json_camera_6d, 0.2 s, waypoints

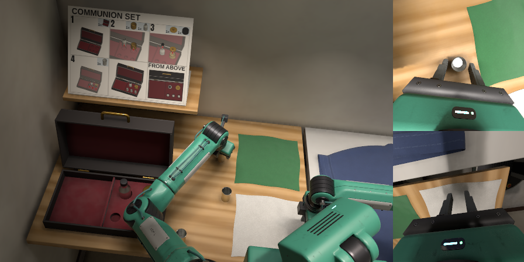R 372 319 1480, -6 66 75, -9 74 -66, 30. L 96 84 1677, 15 35 93, 86 41 -30, 52. Base. Camera 1355, 6 -66 -75
{"right": {"position": [0.372, 0.319, 1.480], "rotation": [0.994, 0.108, -0.013, -0.090, 0.742, -0.664], "gripper": 0.030}, "left": {"position": [0.096, 0.084, 1.677], "rotation": [0.479, -0.845, 0.238, 0.864, 0.406, -0.296], "gripper": 0.052}, "base": [0.000, 0.000, 0.000]}

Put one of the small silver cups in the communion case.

{"right": {"position": [0.372, 0.319, 1.480], "rotation": [0.994, 0.108, -0.014, -0.090, 0.742, -0.664], "gripper": 0.030}, "left": {"position": [0.096, 0.084, 1.677], "rotation": [0.479, -0.845, 0.240, 0.864, 0.406, -0.297], "gripper": 0.024}, "base": [0.000, 0.000, 0.000]}
